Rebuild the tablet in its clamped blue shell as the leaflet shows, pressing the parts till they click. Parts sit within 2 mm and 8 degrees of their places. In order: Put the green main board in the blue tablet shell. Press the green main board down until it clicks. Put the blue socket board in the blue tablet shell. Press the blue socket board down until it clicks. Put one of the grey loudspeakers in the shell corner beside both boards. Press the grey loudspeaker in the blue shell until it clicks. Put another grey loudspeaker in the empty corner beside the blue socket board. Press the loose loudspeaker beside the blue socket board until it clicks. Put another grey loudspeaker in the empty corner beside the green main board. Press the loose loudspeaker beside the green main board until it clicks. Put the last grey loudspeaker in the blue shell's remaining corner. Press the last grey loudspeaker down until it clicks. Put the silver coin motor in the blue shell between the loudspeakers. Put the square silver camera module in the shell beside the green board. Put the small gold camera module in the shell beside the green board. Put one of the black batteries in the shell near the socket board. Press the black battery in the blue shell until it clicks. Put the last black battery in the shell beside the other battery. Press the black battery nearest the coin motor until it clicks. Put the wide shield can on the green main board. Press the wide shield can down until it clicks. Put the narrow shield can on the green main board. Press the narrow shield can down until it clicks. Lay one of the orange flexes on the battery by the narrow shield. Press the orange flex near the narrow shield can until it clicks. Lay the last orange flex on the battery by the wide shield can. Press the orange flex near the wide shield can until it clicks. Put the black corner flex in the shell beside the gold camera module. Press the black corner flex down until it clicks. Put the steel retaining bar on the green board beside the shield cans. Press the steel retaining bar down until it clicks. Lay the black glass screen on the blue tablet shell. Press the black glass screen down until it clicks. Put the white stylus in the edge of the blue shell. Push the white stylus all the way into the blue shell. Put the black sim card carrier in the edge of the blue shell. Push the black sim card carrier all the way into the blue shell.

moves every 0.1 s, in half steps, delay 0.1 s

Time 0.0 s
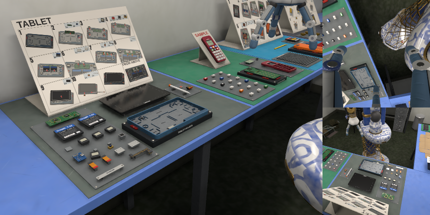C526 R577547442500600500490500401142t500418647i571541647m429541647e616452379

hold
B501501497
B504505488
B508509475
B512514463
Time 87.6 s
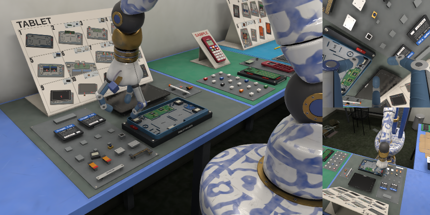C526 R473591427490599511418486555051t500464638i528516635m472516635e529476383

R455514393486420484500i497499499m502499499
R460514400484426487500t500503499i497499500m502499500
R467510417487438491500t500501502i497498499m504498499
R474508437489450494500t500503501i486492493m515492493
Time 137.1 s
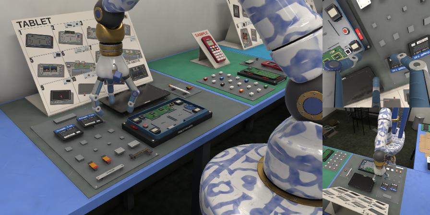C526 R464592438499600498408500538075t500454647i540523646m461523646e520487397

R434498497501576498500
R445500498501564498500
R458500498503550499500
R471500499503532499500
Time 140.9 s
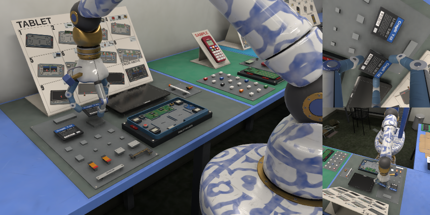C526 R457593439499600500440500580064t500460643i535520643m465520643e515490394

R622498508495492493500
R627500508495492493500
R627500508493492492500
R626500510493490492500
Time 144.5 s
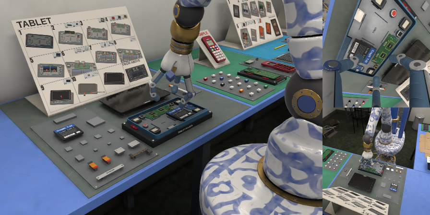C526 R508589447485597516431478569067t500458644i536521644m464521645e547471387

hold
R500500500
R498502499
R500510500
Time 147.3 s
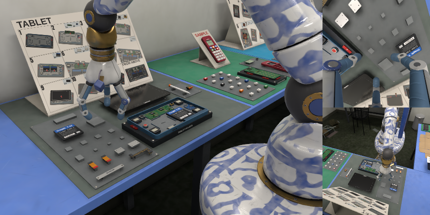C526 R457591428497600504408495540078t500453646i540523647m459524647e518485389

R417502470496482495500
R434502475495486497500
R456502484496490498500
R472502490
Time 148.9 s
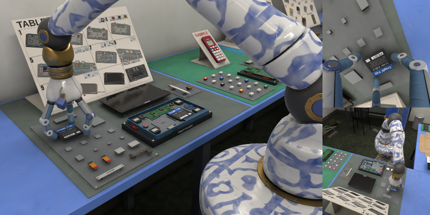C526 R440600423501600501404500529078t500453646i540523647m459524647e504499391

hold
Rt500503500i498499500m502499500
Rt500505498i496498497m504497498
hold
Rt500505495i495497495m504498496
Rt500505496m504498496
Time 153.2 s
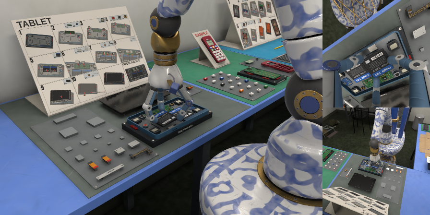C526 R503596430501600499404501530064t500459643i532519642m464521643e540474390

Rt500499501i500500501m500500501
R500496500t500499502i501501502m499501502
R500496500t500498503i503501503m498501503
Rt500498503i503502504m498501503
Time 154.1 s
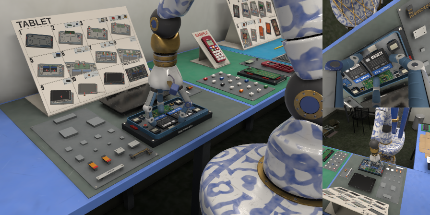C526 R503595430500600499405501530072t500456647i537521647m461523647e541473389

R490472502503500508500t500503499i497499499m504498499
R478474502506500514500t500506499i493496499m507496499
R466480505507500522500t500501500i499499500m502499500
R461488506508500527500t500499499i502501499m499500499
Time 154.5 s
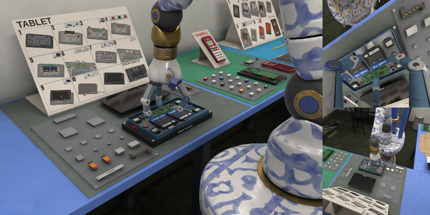C526 R500590431493600502405493530063t500460646i533519645m465520646e544471386

R465494506508500524500
R478498502505500516500t500499499
R489498503503500508500m499501499
hold
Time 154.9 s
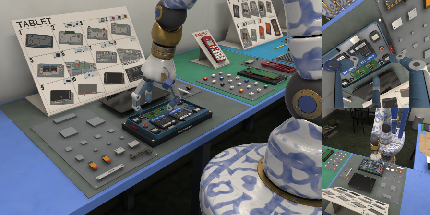C526 R494589432479598506407479529068t500458645i536521645m464521645e546471386

hold
hold
R500510500
R500522500
R500526500
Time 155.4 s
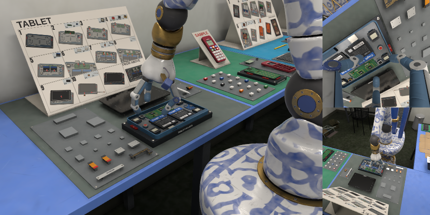C526 R493590432479598506407478529068t500458644i537521644m463521644e545471387

R501524498
R501520498
R500520500
R497526501
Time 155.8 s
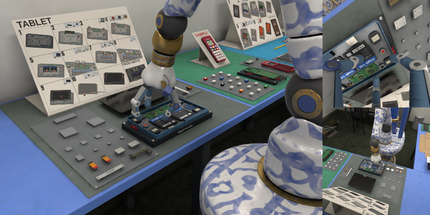C526 R494594432479598506407478529067t500461643i537521644m463521644e544472389

R496526503501500503500t500496502
R495526502
R492524503
hold
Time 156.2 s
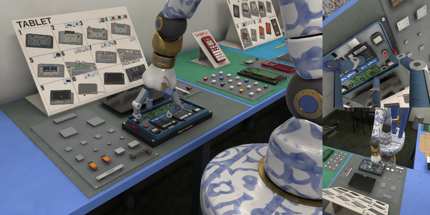C526 R495595432481598506406480529064t500464641i537521644m463521644e543473389

Rt500493505
R492520503t500492505
R492508503t500491506
R490496502t500489506
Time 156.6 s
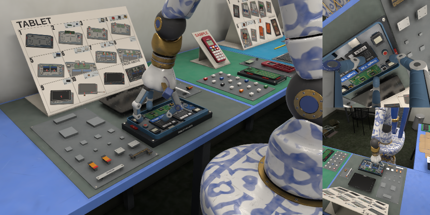C526 R495595432482598506406481529065t500464641i537521644m463521644e543472389

R490480497501498507500t500488505
R491470486497498505500t500496500i498499497m503498497
R485476465489500499500t500508492i493496490m507496490
R473496443483500493500t500512490i490494489m510494489
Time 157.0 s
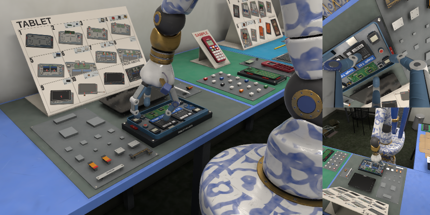C526 R493590430480598504407479529068t500454646i535520643m465520643e545471386

R463512424476498490500t500513488i490494491m510495491
R460516413473498488500t500510493i491495496m509495496
R463516420474498489500t500507496i491495499m508495499
R471514435480498492500t500504499i495497500m504497500
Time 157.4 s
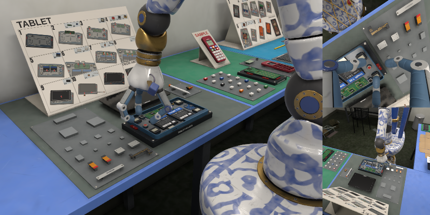C526 R485593414488598488405492531040t500470633i524514633m477514633e538473387

R480508456485498494500t500503499i496498500m504498500e475510500
R487506473490498497500t500506500m502499500
R493502487t500499499i498499499m503499499
R499500497t500503497i492495495m508495495
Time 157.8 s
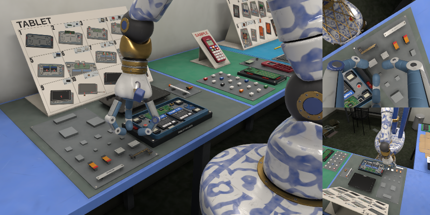C526 R482594405492597479405498530029t500476633i519511633m481511633e535475387

Rt500502500i500499500m500499500
Rt500505499i495497498m504497498
R500502500t500510496i491495494m509495494
R502514501t500501501i503502502m497502502
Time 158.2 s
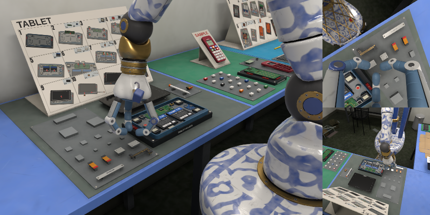C526 R482594405491597479405498530021t500478632i515508631m485508631e535475388

R502526501t500499502i505503503
R502532501
R502530501
R500526500
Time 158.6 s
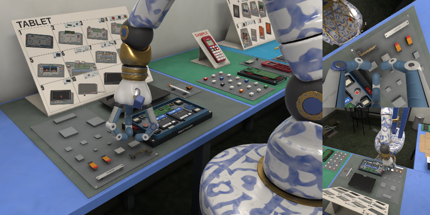C526 R482599405492597478405498530024t500479632i517510632m483510632e533477390

R500520500
R501510498
hold
R500500500
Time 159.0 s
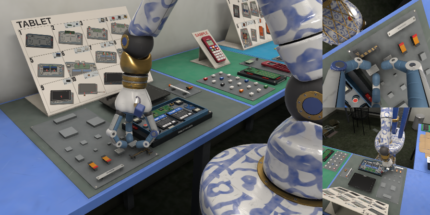C526 R482603405492597479405498530026t500479633i518510633m482510633e531478391

Rt500503500i497499500m503499500
Rt500506500i495498500m505498500
Ri495497500m505497500
Rt500504500i496497500m505497500
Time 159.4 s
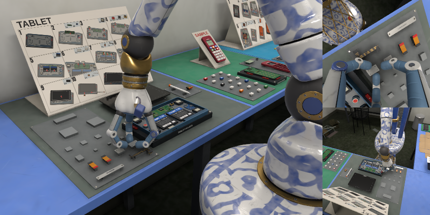C526 R482603405492597479405498530020t500482633i515509633m484510633e531478392

Rt500500499i499499499m501498499
Rt500501498i499499498m502498497
hold
Rt500504498i498499499m503497498
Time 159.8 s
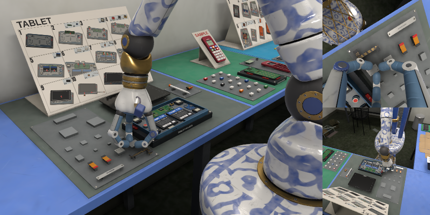C526 R482603405492597479405498530016t500482633i512507632m486509632e531478392

Rm502497500
hold
hold
hold
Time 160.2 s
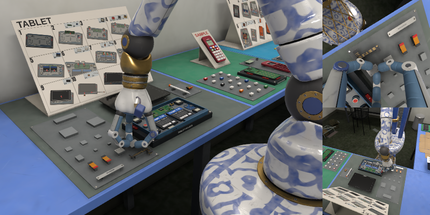C526 R482603405492597479405498530014t500483633i511506631m487509632e531478391

R500490500
R500480500
R502464501
R502454505
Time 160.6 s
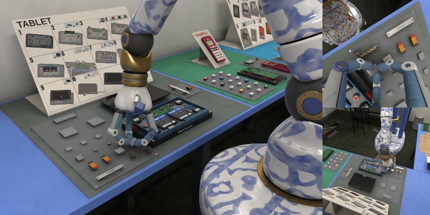C526 R482600405492597479405498530014t500483633i511506631m487509633e533477390

R509460523499502497500
R514474546
R521488576499504497500
R526496597497506496500
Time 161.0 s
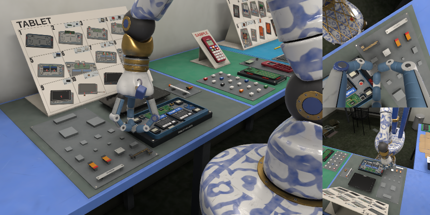C526 R484593412492597478405499531014t500483633i511506631m487509633e536476391

R529500603497506496500
R529500599497504496500
R526500584499504497500
R519500567499502497500
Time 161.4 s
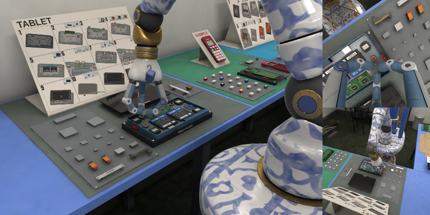C526 R490593432494597476406503535014t500483633i511506631m487509633e535480400

R513502543499502497500
R508504524
R503504511
hold
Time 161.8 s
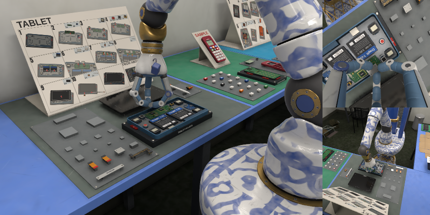C526 R493593440495597476407504536014t500483633i511506631m487509633e534483404

hold
hold
R500504500506498501500
R500508500508496502500
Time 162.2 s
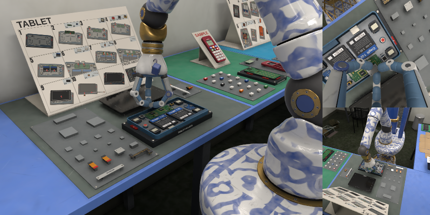C526 R493594441495597476407504536014t500483633i511506631m487509633e534483404

R501510498508494502500
R501512498507494504500
R501512498
R500508500t500503498m500497499
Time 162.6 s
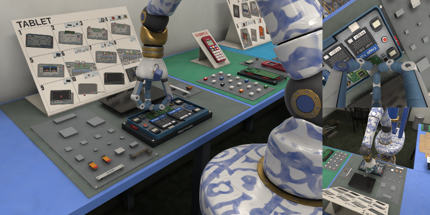C526 R493596440494598482405500532014t500483633i511506631m487509633e535482403

R500504500t500501500m500499500
Rt500499500m499500500
Rt500498500i501501500m499501500
Rt500498499i502501500m498501500
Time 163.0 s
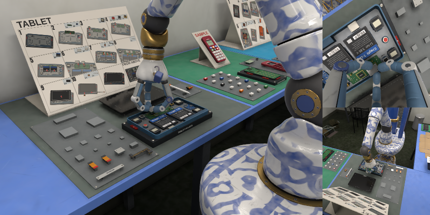C526 R493597440494598482405500532016t500482633i511506631m486509633e535482403

Rt500497500i503502500m497502500
Rt500497500i506503501m496502500
Rt500498500i506503501m497501500
hold
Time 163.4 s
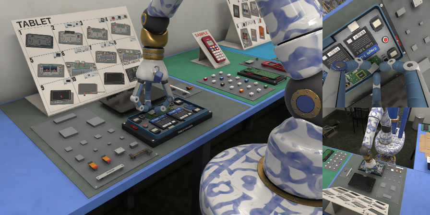C526 R493597440494598482405500532024t500479633i516509632m483511633e535482403

hold
Ri501501501
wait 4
R500498500
R500494500
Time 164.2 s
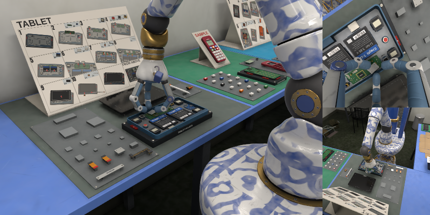C526 R493597440494598482405500532026t500478633i518511633m482511633e535482403

R500488500
R500484500
R500482500501500498500
R501482498t500498500i502501500m497501500
